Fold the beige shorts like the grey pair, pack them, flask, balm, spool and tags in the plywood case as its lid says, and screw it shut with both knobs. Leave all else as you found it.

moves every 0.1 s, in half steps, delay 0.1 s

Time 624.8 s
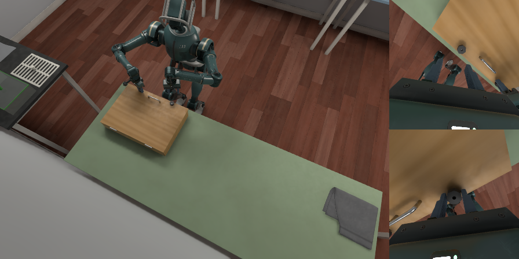C566 R388837486500600501442500581034e349796548 L458804458500600501400501496053e528775465

R500500500500580500500
R500500500500578500500
R500500500500578500500
R500500500500578500500
R500500500500578500500
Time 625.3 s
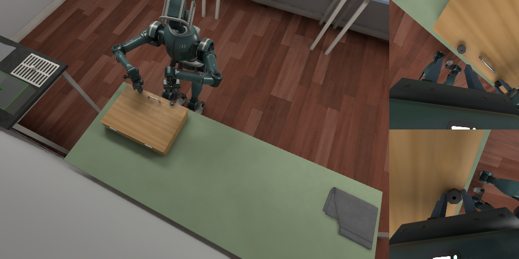C566 R388837486500600501512499599034e349797548 L458804458500600501400501496053e528775465

R500500500500580500500
R500500500500564500500
R500500500500532500500
hold
hold
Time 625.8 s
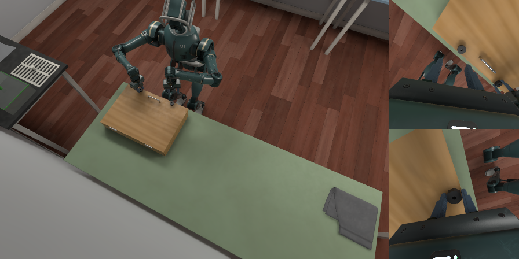C566 R388837486500600501554499584034e349797548 L458804458500600501400501496053e528775465

R500500500500500500518
hold
hold
hold
hold
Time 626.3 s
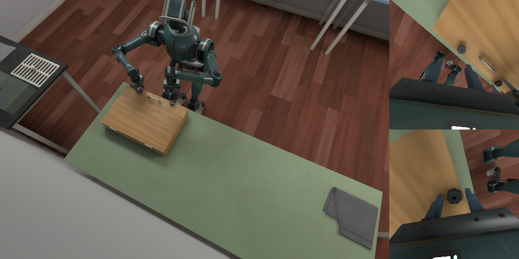C566 R388837486500600501554499584052e349797548 L458804458500600501400501496053e528775465

hold
R500500500500478500500
R500500500500430500500
R500500500500394500500
R500500500500384500500
R500500500500382500500
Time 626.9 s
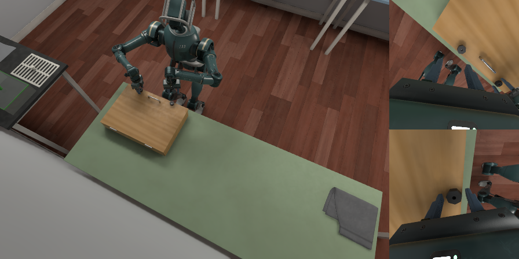C566 R388837486500600501500499600052e349797548 L458804458500600501400501496053e528775465

R500500500500382500500
R500500500500382500500
R500500500500382500500
R500500500500382500500
R500500500500382500500
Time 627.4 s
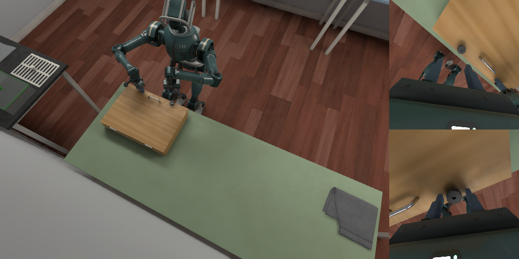C566 R388837486500600501410500544052e349796548 L458804458500600501400501496053e528775465

R502500499500382500500
R502500499500380500500
R500500500500380500500
R498500501500382500500
R499500498500404500500
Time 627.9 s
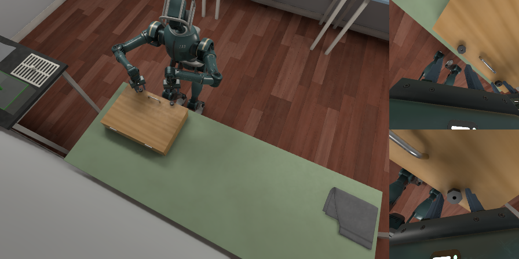C566 R388837486500600500422500438052e349796548 L458804458500600501400501496053e528775465

R499500498500452500500
R500500500500488500500
hold
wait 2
R500500500500500500497
hold
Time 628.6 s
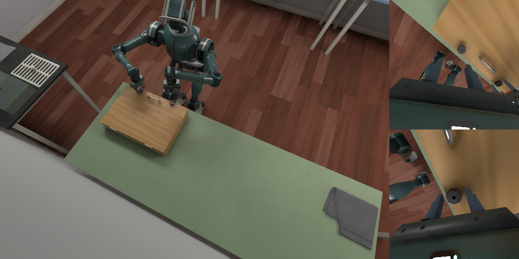C566 R388837486500600500446500416052e349796548 L458804458500600501400501496053e528775465

hold
R500500500500500500497
hold
R500500500500500500497
hold
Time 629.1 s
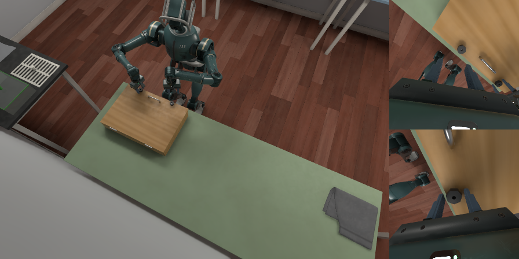C566 R388837486500600500446500416043e349796548 L458804458500600501400501496053e528775465

R500500500500500500497
hold
R500500500500500500497
hold
R500500500500500500497
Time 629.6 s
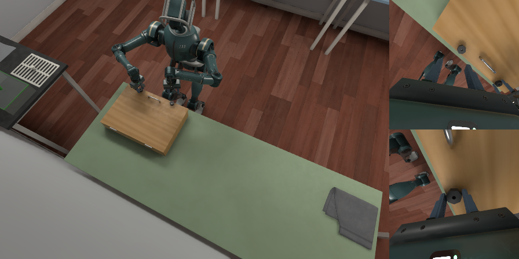C566 R388837486500600500446500416037e349796548 L458804458500600501400501496053e528775465

hold
R500500500500500500497
hold
R500500500500500500497
hold
hold
R500500500500500500497
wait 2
R500500500500514500500
R500500500500546500500
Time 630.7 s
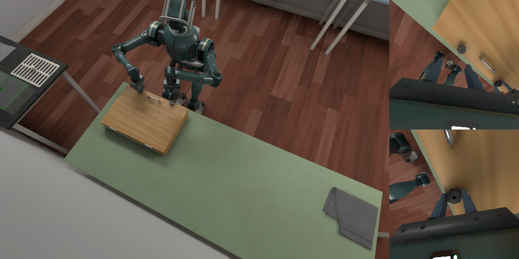C566 R388837486500600500442500418034e349796548 L458804458500600501400501496053e528775465

R500500500500570500500
R500500500500578500500
R500500500500580500500
R500500500498580501500
R500500500498578501500
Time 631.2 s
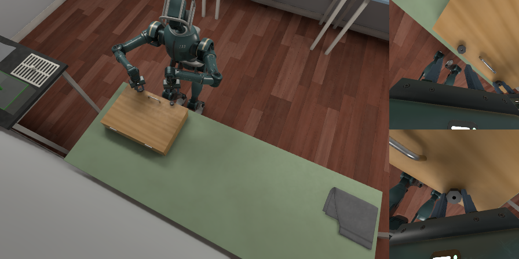C566 R388837486500600500401500483034e349796548 L458804458500600501400501496053e528775465

R500500500500578500500
R500500500500578500500
R500500500500578500500
R500500500500580500500
R500500500500580500500
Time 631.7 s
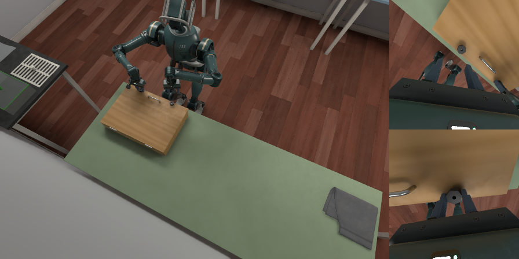C566 R388837486500600501412499548034e349797548 L458804458500600501400501496053e528775465

R500500500500578500500
R500500500500578500500
R500500500500578500500
R500500500500580500500
R500500500500580500500
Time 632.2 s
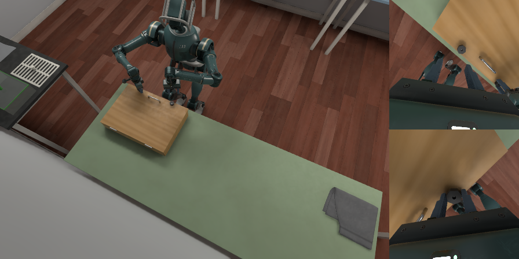C566 R388837486500600501476499597034e349798548 L458804458500600501400501496053e528775465

R500500500498578501500
R500500500498578501500
R500500500500578500500
R500500500500578500500
R500500500500564500500
